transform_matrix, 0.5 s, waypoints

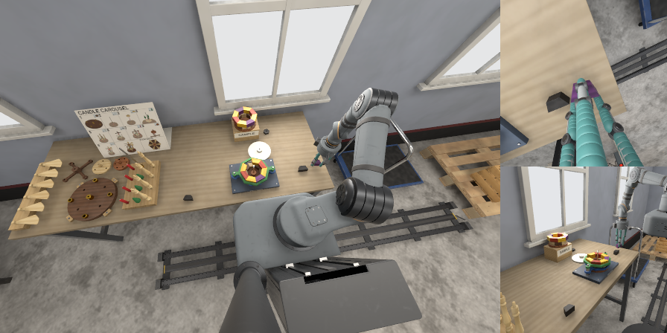R 417 -313 62, 0 1 -100, 28 -96 -1, 40. Base. Camera 2 158 938, 46 -7 -89, -16 -99 0
matrix: 0.960 0.281 0.002 0.417 0.281 -0.960 0.006 -0.313 0.003 -0.005 -1.000 0.062; gripper: 0.040
base: 0.000 0.000 0.000

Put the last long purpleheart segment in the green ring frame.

matrix: 0.972 -0.237 -0.005 0.430 -0.237 -0.972 0.003 -0.227 -0.005 -0.002 -1.000 0.113; gripper: 0.031
